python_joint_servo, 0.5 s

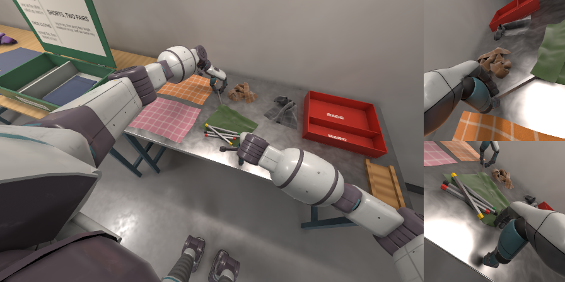R joints 64 31 -81 120 15 -88 73, 536 34 21, -1 -5 -100, 99 16 -2, 90, tips 21 3 153, 30 114 154, 6 113 154. L joints 82 31 -67 38 104 -58 -65, 908 321 22, -1 -1 -100, -56 83 -1, 8, tips 22 -44 153, 30 -72 154, 6 -73 154. Torso joints 513. Base. Head 24 57. Camera 155 29 671, 49 22 -84, 41 -91 0
right.servo_j([1.116, 0.547, -1.408, 2.101, 0.266, -1.529, 1.271])
right.gripper.move(0.090)
right.move_thumb(0.021, 0.003, 0.153)
right.move_index(0.030, 0.114, 0.154)
right.move_middle(0.006, 0.113, 0.154)
left.servo_j([1.434, 0.548, -1.176, 0.668, 1.822, -1.010, -1.128])
left.gripper.move(0.008)
left.move_thumb(0.022, -0.044, 0.153)
left.move_index(0.030, -0.072, 0.154)
left.move_middle(0.006, -0.073, 0.154)
torso.move(0.513)
base.move(0.000, 0.000, 0.000)
head.move(0.421, 1.001)

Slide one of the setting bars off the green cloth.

right.servo_j([1.121, 0.543, -1.405, 2.098, 0.275, -1.535, 1.267])
right.gripper.move(0.089)
right.move_index(0.031, 0.113, 0.155)
left.servo_j([1.535, 0.317, -1.046, 0.156, 1.794, -1.138, -1.444])
left.gripper.move(0.000)
left.move_thumb(0.022, -0.047, 0.152)
left.move_index(0.030, -0.070, 0.153)
left.move_middle(0.006, -0.072, 0.153)
torso.move(0.512)
head.move(0.420, 1.001)
